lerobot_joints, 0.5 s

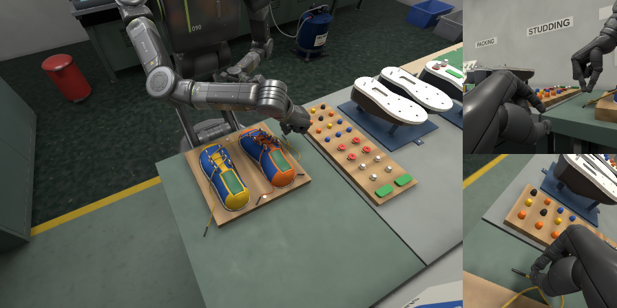R joints 74 4 -62 58 85 -74 -41, 540 81 48, -8 0 -100, 5 100 0, 0, tips 15 38 124, 18 49 125, 6 43 69, -10 41 62, -21 40 56. L joints -9 20 -51 121 -92 -71 120, 366 110 17, 90 -9 -43, -39 -60 -70, 4, tips 15 -33 124, 16 -60 125, 6 -44 75, -10 -40 66, -21 -39 59. Torso joints 238. Base. Camera 928 -292 604, -56 24 -80, 44 90 -4
{"right_j1.pos": 73.7, "right_j2.pos": 4.1, "right_j3.pos": -61.6, "right_j4.pos": 58.3, "right_j5.pos": 85.0, "right_j6.pos": -74.1, "right_j7.pos": -41.0, "right_grip.pos": 0, "right_thumb_x.pos": 14.7, "right_thumb_y.pos": 38.0, "right_thumb_z.pos": 124.0, "right_index_x.pos": 17.8, "right_index_y.pos": 49.1, "right_index_z.pos": 124.9, "right_middle_x.pos": 6.2, "right_middle_y.pos": 43.5, "right_middle_z.pos": 68.7, "right_ring_x.pos": -9.5, "right_ring_y.pos": 41.4, "right_ring_z.pos": 61.7, "right_little_x.pos": -21.2, "right_little_y.pos": 40.1, "right_little_z.pos": 55.8, "left_j1.pos": -9.4, "left_j2.pos": 20.1, "left_j3.pos": -51.3, "left_j4.pos": 120.5, "left_j5.pos": -92.3, "left_j6.pos": -70.7, "left_j7.pos": 120.5, "left_grip.pos": 4, "left_thumb_x.pos": 15.1, "left_thumb_y.pos": -32.9, "left_thumb_z.pos": 124.3, "left_index_x.pos": 15.9, "left_index_y.pos": -60.5, "left_index_z.pos": 125.4, "left_middle_x.pos": 6.1, "left_middle_y.pos": -43.7, "left_middle_z.pos": 74.6, "left_ring_x.pos": -9.6, "left_ring_y.pos": -40.3, "left_ring_z.pos": 65.9, "left_little_x.pos": -21.0, "left_little_y.pos": -39.3, "left_little_z.pos": 59.4, "t1.pos": 238.0, "forward.pos": 0.0, "left.pos": 0.0, "turn_left.pos": 0.0}

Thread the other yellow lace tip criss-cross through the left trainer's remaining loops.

{"right_j1.pos": 72.6, "right_j2.pos": 5.1, "right_j3.pos": -61.9, "right_j4.pos": 60.6, "right_j5.pos": 83.1, "right_j6.pos": -71.9, "right_j7.pos": -36.4, "right_grip.pos": 0, "right_thumb_x.pos": 15.3, "right_thumb_y.pos": 42.7, "right_thumb_z.pos": 122.8, "right_index_x.pos": 17.6, "right_index_y.pos": 50.0, "right_index_z.pos": 124.0, "right_middle_x.pos": 6.2, "right_middle_y.pos": 43.5, "right_middle_z.pos": 69.2, "right_ring_x.pos": -10.5, "right_ring_y.pos": 41.4, "right_ring_z.pos": 60.7, "right_little_x.pos": -21.0, "right_little_y.pos": 40.0, "right_little_z.pos": 55.6, "left_j1.pos": -9.4, "left_j2.pos": 20.1, "left_j3.pos": -51.3, "left_j4.pos": 120.5, "left_j5.pos": -92.3, "left_j6.pos": -70.7, "left_j7.pos": 120.5, "left_grip.pos": 5, "left_thumb_x.pos": 15.0, "left_thumb_y.pos": -33.2, "left_thumb_z.pos": 124.4, "left_index_x.pos": 15.7, "left_index_y.pos": -60.4, "left_index_z.pos": 125.6, "left_middle_x.pos": 6.1, "left_middle_y.pos": -43.5, "left_middle_z.pos": 74.6, "left_ring_x.pos": -9.6, "left_ring_y.pos": -40.3, "left_ring_z.pos": 65.9, "left_little_x.pos": -21.3, "left_little_y.pos": -39.3, "left_little_z.pos": 59.3, "t1.pos": 238.0, "forward.pos": 0.0, "left.pos": -0.2, "turn_left.pos": 0.0}
